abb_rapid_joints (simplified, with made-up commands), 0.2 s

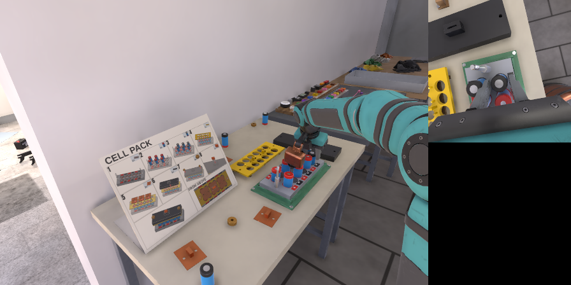R joints 66 6 103 -19 55 -127, 290 -670 77, -13 -36 -92, -94 35 0, 40. Base. Camera 292 273 605, 36 -81 -46, -92 -39 -5
MoveAbsJ [66.4,6.2,103.2,-18.7,55.3,-127.3], v10, fine, tool0;
g_MoveTo 39.9;
Set_base [0.0,0.0,0.0];

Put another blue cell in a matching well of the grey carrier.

MoveAbsJ [66.4,5.8,102.0,-18.4,56.8,-127.9], v50, fine, tool0;
g_MoveTo 45.9;
Set_base [0.0,-0.1,0.0];
